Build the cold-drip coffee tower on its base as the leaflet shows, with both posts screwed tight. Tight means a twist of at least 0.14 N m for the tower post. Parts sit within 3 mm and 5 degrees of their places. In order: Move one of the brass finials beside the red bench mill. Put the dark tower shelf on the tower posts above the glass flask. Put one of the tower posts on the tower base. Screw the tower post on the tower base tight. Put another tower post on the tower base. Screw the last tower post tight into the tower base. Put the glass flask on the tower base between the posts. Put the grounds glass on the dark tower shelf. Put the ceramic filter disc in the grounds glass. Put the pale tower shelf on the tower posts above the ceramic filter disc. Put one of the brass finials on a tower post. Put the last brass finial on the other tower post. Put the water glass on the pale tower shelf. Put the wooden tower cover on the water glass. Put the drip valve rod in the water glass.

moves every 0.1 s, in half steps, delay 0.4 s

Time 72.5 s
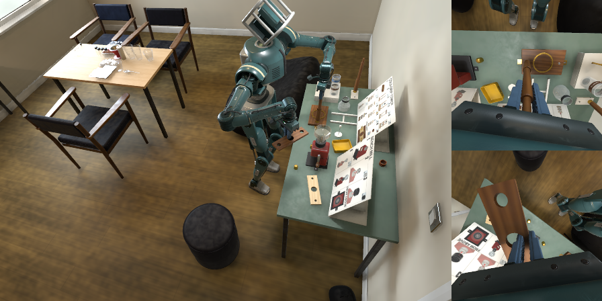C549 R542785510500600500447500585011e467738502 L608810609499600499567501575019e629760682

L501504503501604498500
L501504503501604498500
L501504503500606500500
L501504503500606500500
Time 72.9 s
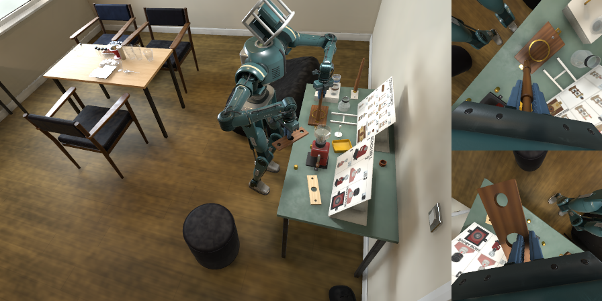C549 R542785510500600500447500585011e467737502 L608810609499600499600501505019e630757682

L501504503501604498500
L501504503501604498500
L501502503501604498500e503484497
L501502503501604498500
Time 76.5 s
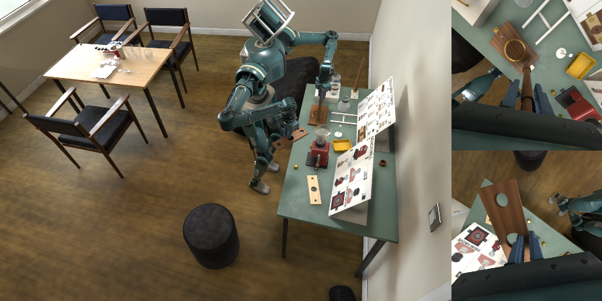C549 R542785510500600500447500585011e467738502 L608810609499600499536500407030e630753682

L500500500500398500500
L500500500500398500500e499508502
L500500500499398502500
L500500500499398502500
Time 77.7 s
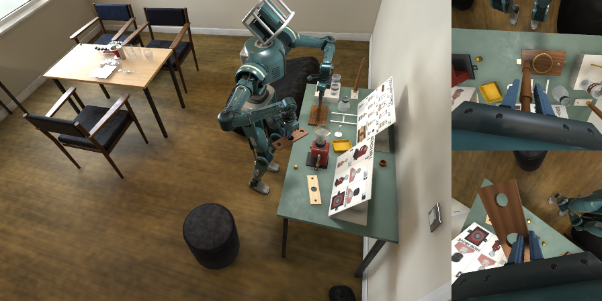C549 R542785510500600500447500585011e467738502 L608810609500600500531500595030e628762682

L500500500500404500500
L500500500500440500500
hold
hold
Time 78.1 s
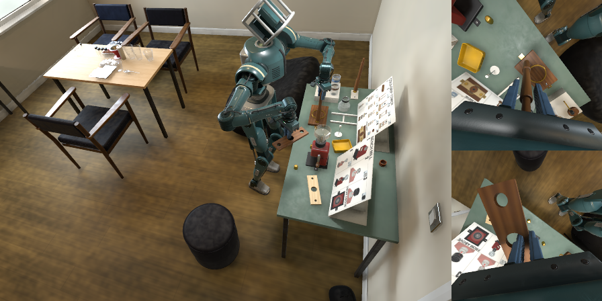C549 R542785510500600500447500585011e467738502 L608810609500600500464500593030e627765682

L500500500500500500470
hold
hold
hold
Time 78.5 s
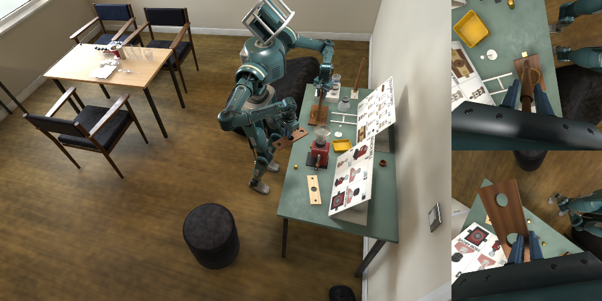C549 R542785510500600500447500585011e467737502 L608810609499600500433499574030e626766681

hold
hold
L499500502500508500500
L499500502500544500500
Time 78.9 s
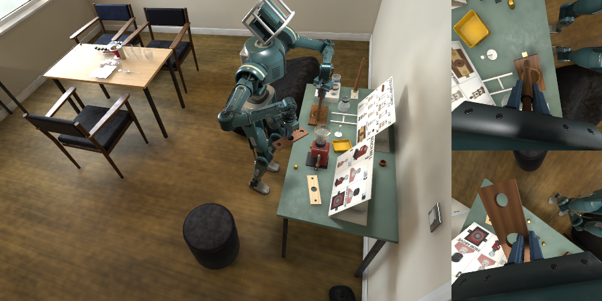C549 R542785510500600500447500585011e467737502 L608810609499600500433500574019e626766681

L500500500500584500500
L499500502500600500500
L499500502500604500500
L499500502500604500500e507480503
L499500502500604500500
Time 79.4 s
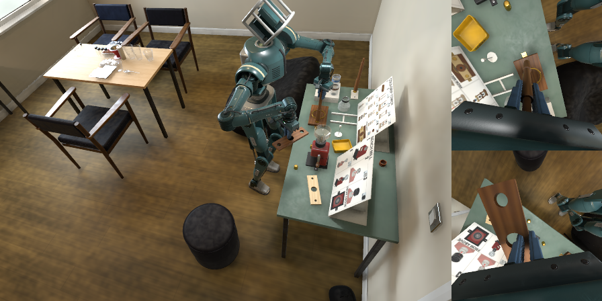C549 R542785510500600500447500585011e467737502 L608810609500600500452500588019e627765681

L499500502500604500500
L499500502500602500500
L499500502500604500500
L499500502500604500500
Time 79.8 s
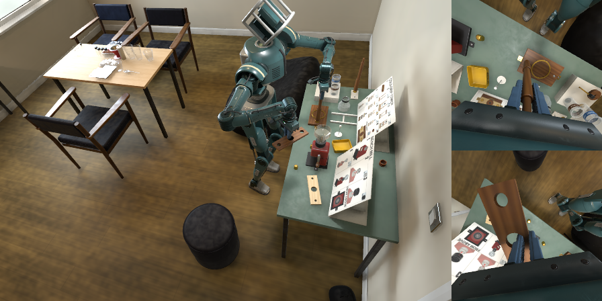C549 R542785510500600500447500585011e467737502 L608810609500600500519500598019e628762682

L499500502500604500500e506478501
L499500502500602500500
L501500503500604500500
L501500503501604498500
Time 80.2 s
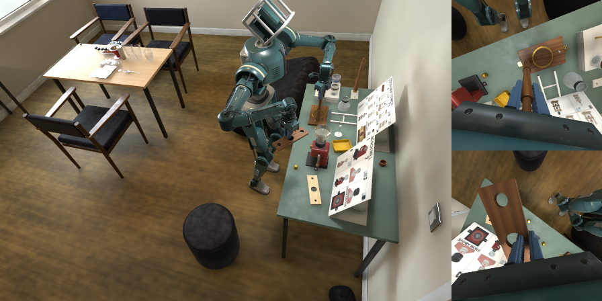C549 R542785510500600500447500585011e467738502 L608810609499600499589501546019e629759682

L501500503501602498500
L501500503501602498500
L501500503501604498500
L501500503501604498500
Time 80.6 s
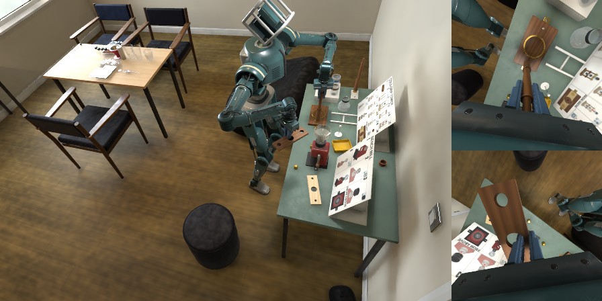C549 R542785510500600500447500585011e467738502 L608810609499600499595501469019e630755681

L501500503501604498500
L501500503501604498500e503482497
L502500501501604498500
L502500501501604498500
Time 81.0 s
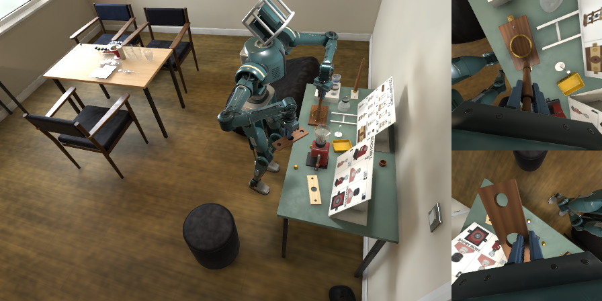C549 R542785510500600500447500585011e467738502 L608810609499600500554500416019e630754681

L502500501500602500500
L502500501500604500500
L502500501498604499500
L502500501498604499500
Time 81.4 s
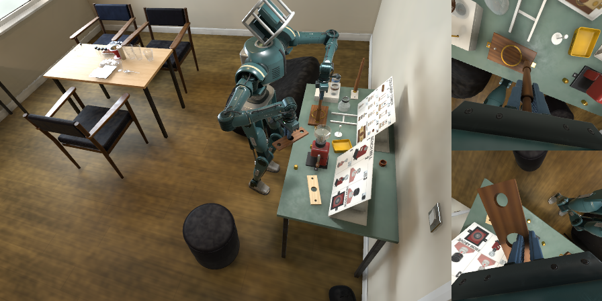C549 R542785510500600500447500585011e467738502 L608810609499600500477500403019e631750681

L502500501500604500500e503484499
L500500500500596500500
L500500500498558499500
L500500500498520499500
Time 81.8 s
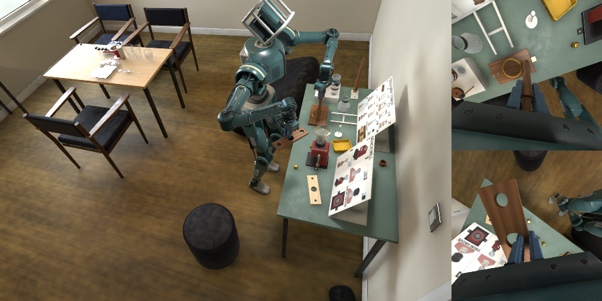C549 R542785510500600500447500585011e467738502 L608810609499600500410499457019e631748681

hold
hold
L500500500500500500511
hold
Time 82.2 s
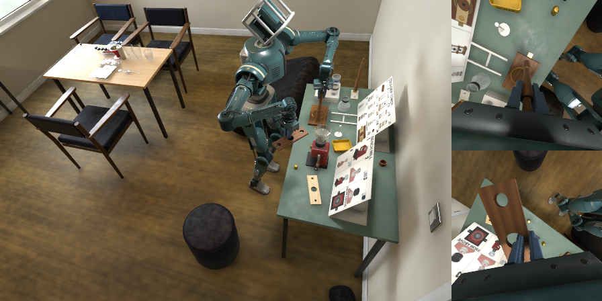C549 R542785510500600500447500585011e467738502 L608810610499600500401499511019e632746680

hold
hold
L500500500500476500500
L500500500500434500500
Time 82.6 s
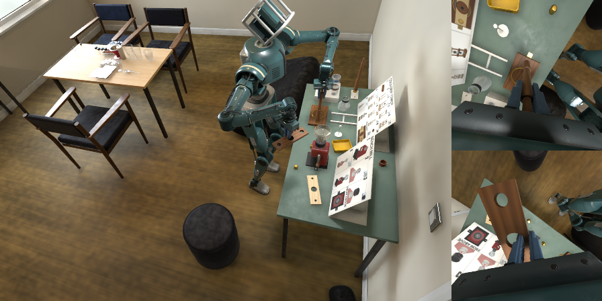C549 R542785510500600500447500585011e467738502 L608810609499600500401499512022e632746680

L500500500500406500500
L500500500500398500500
L500500500500396500500e499506502
L500500500500396500500
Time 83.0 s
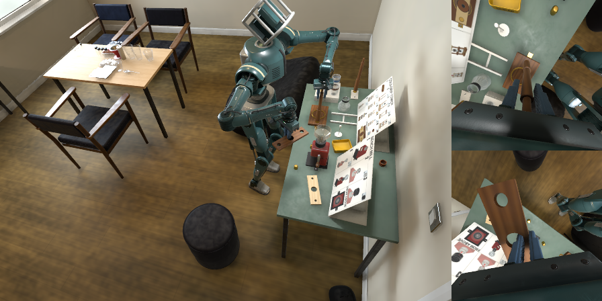C549 R542785510500600500447500585011e467738502 L608810609499600500400499497030e631747680

L500500500500396500500
L500500500500398500500
L500500500500398500500
L500500500500396500500e499506502
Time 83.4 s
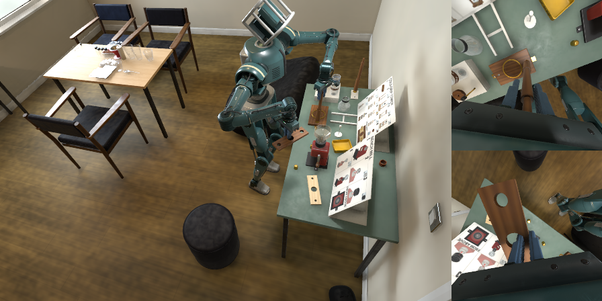C549 R542785510500600500447500585011e467738502 L608810609499600500424499435030e631749681

L500500500500396500500
L500500500500396500500
L500500500500396500500
L500502500500398500500
